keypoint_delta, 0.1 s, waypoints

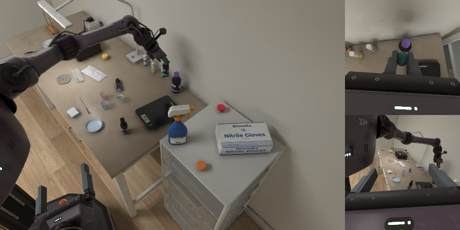R -267 566 256, -33 7 94, 88 -33 33, 110. L -34 801 1022, 48 84 26, 48 0 -88, 20. Camera 1038, 0 77 63, 100 0 0

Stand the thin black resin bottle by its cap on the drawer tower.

R501500501 L533481438494501501518501468
